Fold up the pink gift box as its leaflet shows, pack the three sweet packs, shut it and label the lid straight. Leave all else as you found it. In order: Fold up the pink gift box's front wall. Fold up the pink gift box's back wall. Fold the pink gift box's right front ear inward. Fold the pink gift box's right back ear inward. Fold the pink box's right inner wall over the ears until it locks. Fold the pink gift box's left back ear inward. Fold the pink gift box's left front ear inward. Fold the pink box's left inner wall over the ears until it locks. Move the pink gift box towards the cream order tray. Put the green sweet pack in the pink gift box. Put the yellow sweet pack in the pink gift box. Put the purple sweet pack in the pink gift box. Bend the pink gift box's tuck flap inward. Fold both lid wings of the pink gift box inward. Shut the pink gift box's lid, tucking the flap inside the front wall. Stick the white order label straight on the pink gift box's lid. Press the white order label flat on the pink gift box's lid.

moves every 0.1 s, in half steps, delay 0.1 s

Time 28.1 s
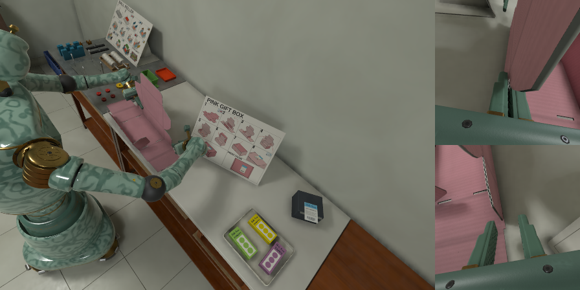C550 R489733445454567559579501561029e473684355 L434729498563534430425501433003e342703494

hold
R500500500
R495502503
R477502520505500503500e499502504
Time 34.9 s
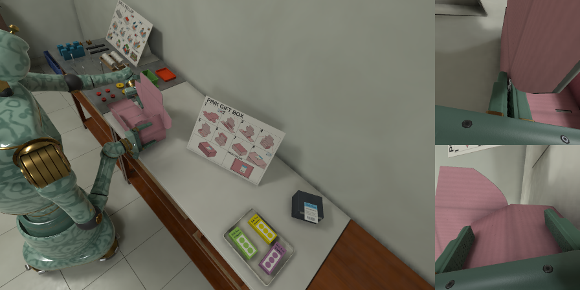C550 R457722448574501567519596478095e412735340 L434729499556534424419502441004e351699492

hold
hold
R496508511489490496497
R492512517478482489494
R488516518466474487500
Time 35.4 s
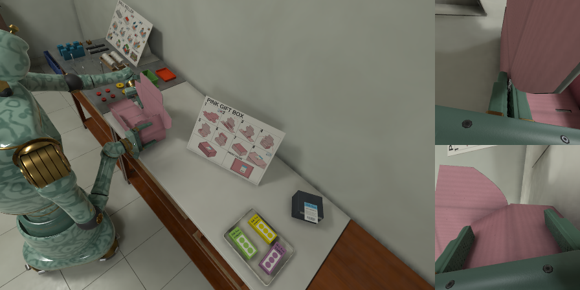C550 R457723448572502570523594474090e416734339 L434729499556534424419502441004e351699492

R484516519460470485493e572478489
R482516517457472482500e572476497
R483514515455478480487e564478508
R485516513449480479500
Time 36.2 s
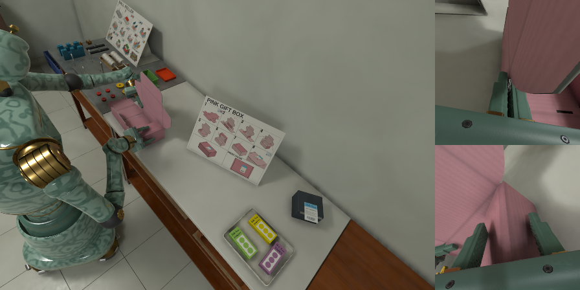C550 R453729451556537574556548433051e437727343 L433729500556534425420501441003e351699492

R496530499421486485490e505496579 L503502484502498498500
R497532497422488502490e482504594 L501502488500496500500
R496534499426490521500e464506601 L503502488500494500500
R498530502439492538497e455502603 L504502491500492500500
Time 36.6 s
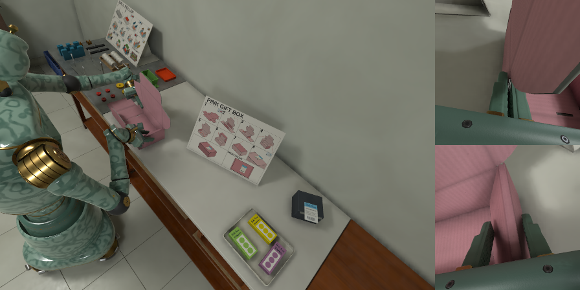C550 R453734449553568550564507423038e435727360 L434729499560534427422502437003e346703492

R499524504449494544494e455494597 L502500492500490500500
R497518505470496532500
R497510503
R503502495497498503500
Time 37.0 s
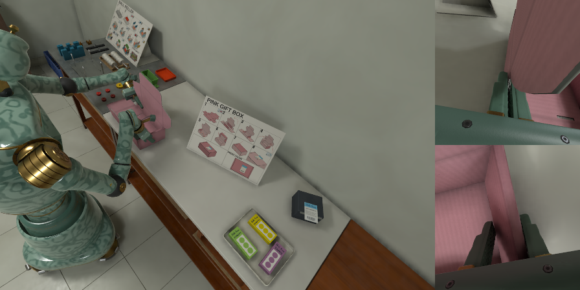C550 R453738449533590528565500424035e428726372 L433729499564534431426502433003e343705491

R509498488500498502490
R508498490500498500490
R502498498498498500490
R498498500498498500490 L501500496502500500500
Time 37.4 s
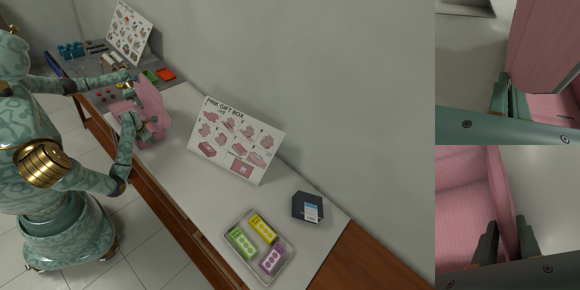C550 R455738447533590528565500424018e429727371 L434729498564534431426502433003e343705491

R495498503500498500491
R495498503500498500492
R495498505500498500495
R495498505500498500495
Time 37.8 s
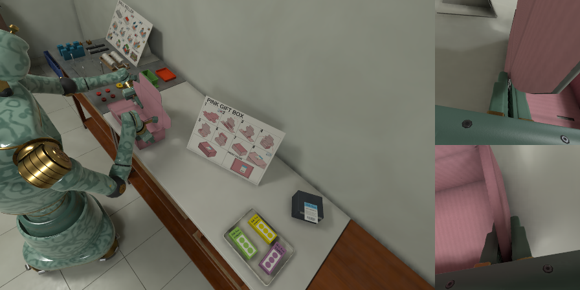C550 R455738447533590528565500424010e429727371 L433729499564534431426502433003e342705492

hold
hold
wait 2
R494510501500498500508 L501502494502502500508
R493520494 L501502496
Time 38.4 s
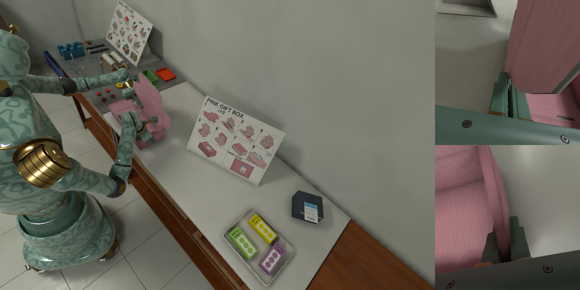C550 R455738447533590528565500424009e429727370 L433729499564534431426502433003e343705491

R495530493 L500500498
R497532495
R498532498
R500532498 L502502500
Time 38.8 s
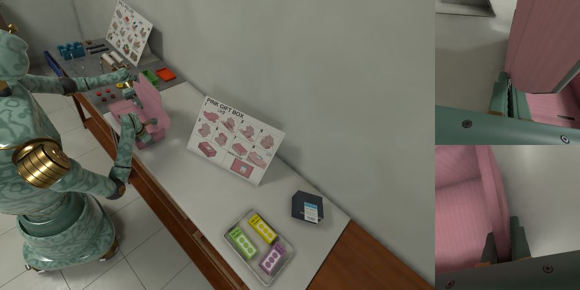C550 R454741446532591527565500424009e429727369 L433729499563534431426502433003e343705491

R500532498500498498500
R502532500
hold
R502530500503498497510
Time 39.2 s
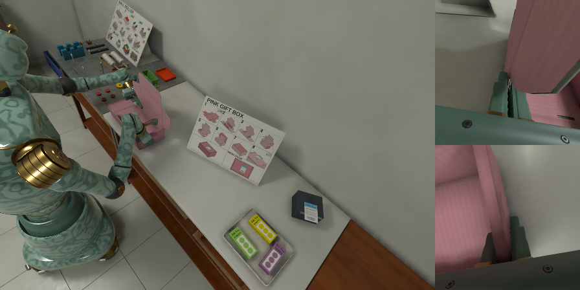C550 R454741446531592526565500424009e429727369 L433729499563534431426502433003e343705491

hold
hold
hold
hold
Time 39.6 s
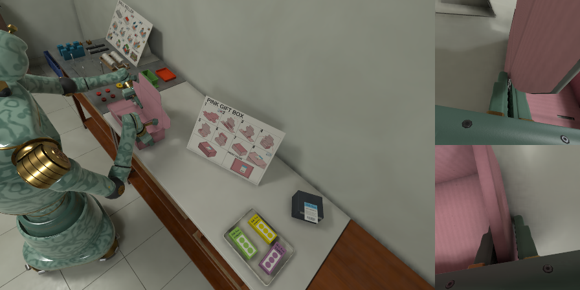C550 R454742446529592526565501424019e428727369 L433729499563534431426502433003e343705491

R506524499
R506520499504498493504
R506508499
R504496499504498493519
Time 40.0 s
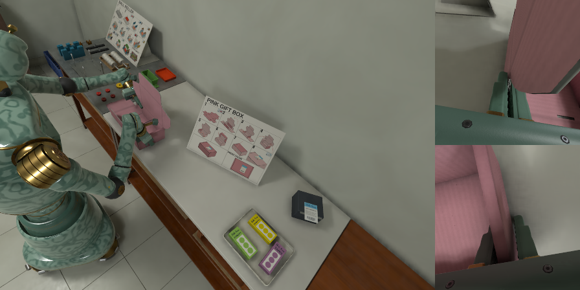C550 R454741446530592526565501424023e428728369 L433729499563534430426502433003e343705491

R504486501
R504478501 L500500500500498500500
R502482500 L500500500
hold
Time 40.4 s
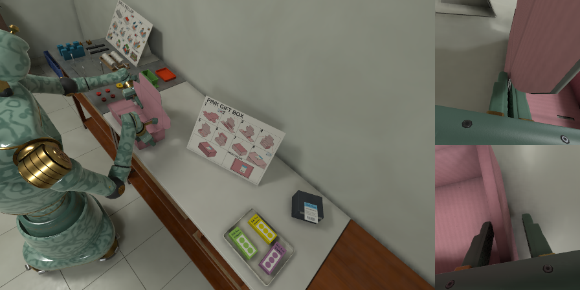C550 R455738446532591528565500424040e428727370 L433729499564534431426502433003e343705491

hold
R500498498
R498498498500500500500e507498497
R498500500
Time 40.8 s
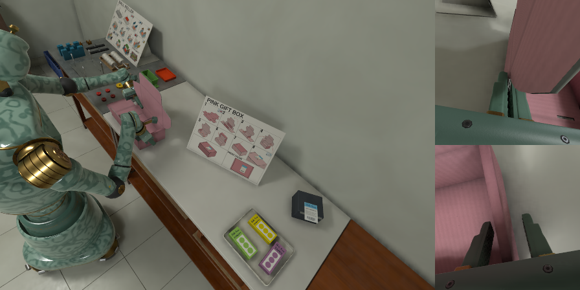C550 R455738446532590528566500425040e428727370 L433729499564534431426502433003e343705491

R500500500
hold
Re537486490
R498500500e574468479
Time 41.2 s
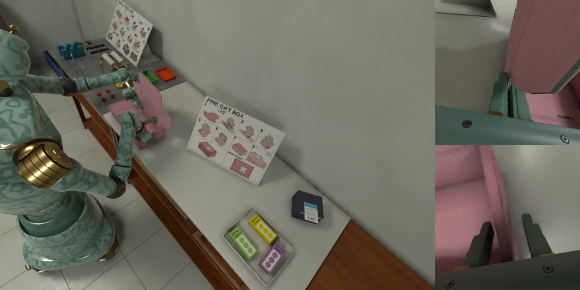C550 R454738446532591528566500425040e431726369 L433729499564534431426502433003e343705491

Re593454475
Re593444479
Re587436484
R500502498e582428489
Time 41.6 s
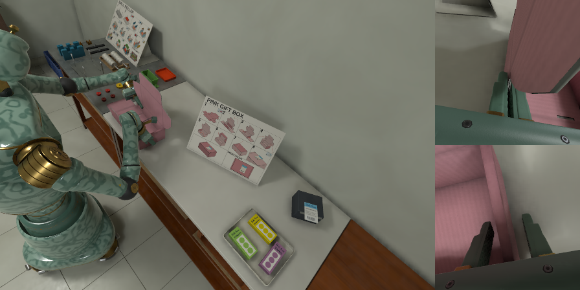C550 R454738446533590528566500425040e446719366 L433729499564534431426502433003e343705491

R501502496e575422494
Re566420498
R498500498500500502500e556418504
R500500498e543428507
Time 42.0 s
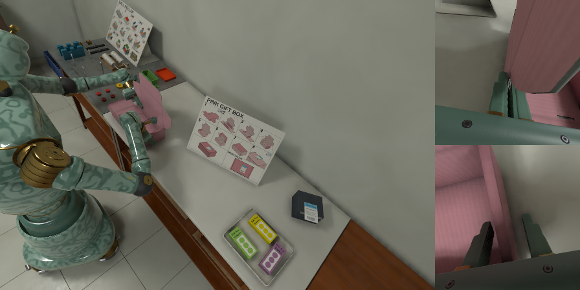C550 R454738446533590528566500425040e464699365 L433729499564534431426502433003e343705491

Re523458505
hold
hold
R496500499498500502480 L500500498502500500490
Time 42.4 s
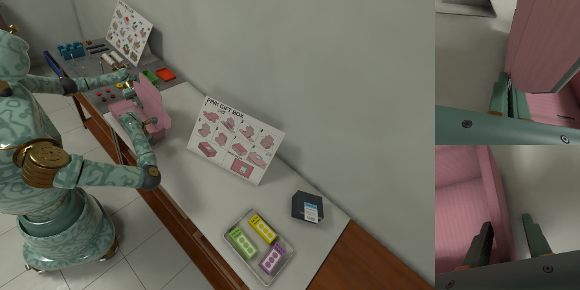C550 R455738446532590528566500424040e467694365 L433729499564534431426502433003e343705491

R492502498498500502460 L500500498502500500519
hold
R498500500
hold
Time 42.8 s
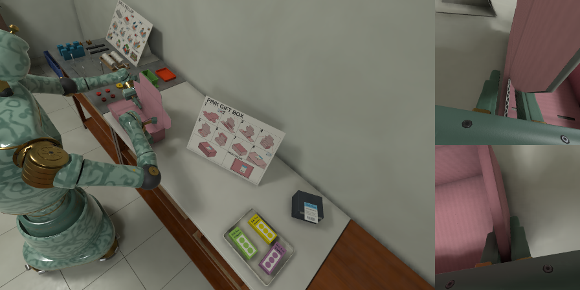C550 R454738446532591527565500424009e467694365 L434730499564534431426502433022e343705491

L500500500500500500500
hold
L495496503
L479484522
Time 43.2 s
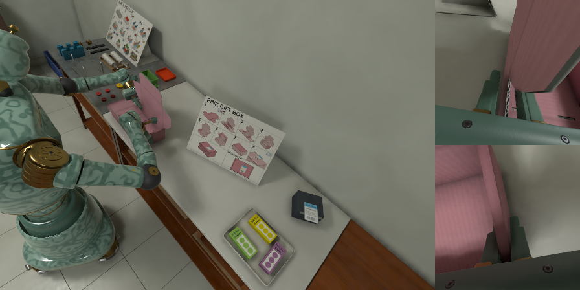C550 R454738446532591527566500424009e467694366 L433729499564534431426502433022e343705492

L460476543502500502500
L448482558509500508500
L446498562517498516500
L450512559524496524500
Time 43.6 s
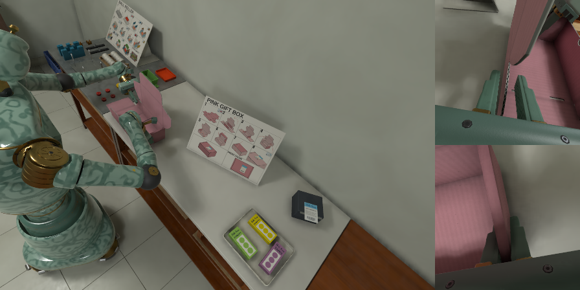C550 R454738446532591527566500424009e467694365 L424727510562542433426502432022e337701497

L462520553527496528508
L496526556527494528500
L525530556526492524500
L525518534515496514500
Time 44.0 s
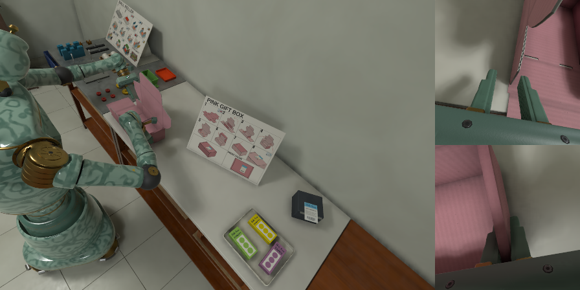C550 R454738446532591527566500424009e467694365 L422732521554564445429500430030e341693500

L512506513507498506500
hold
hold
L515502479497500497500
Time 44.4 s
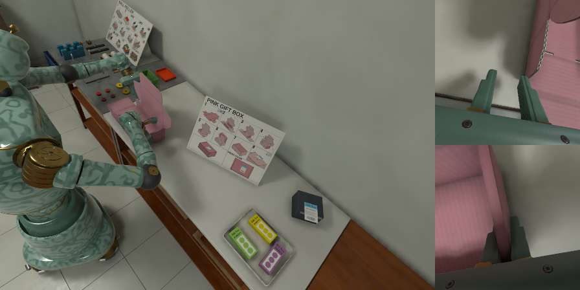C550 R454738446532591527566500424009e467694366 L423733523553567448429500429030e344692500

L525504460491498492510
L511502449492494490500
L486502450493486492523
L480500449493476492500
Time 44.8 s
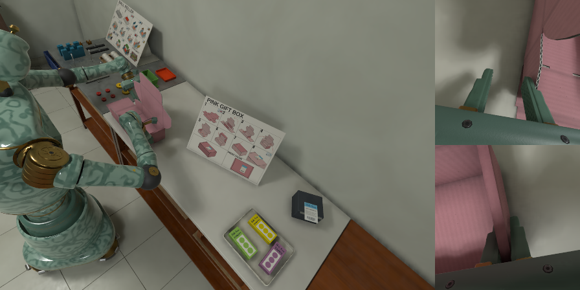C550 R454738446531591527566500425009e467694365 L425734514559562448433500426054e336700498

L491498447492468490509
L508498446491460486500
L519498451489458483493e436548466
L525496458491468484500
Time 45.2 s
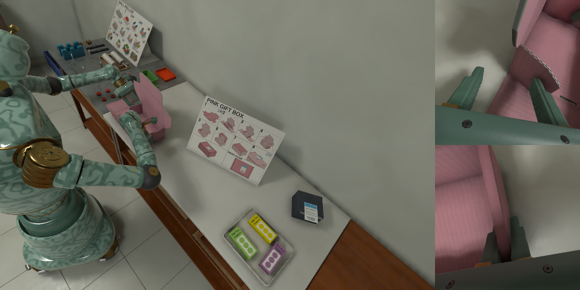C550 R454738446532591527566500425009e467694365 L426734504576554463456500410056e320711492

L532494466493482486485
L537496473496494491500
L535498479497498495479
L528500484
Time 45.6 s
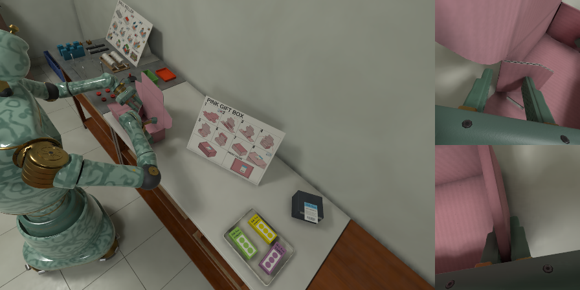C550 R454738446532591527565500424009e467694366 L432733499582547468464500407021e322715488

L522500482
L515500487
hold
hold
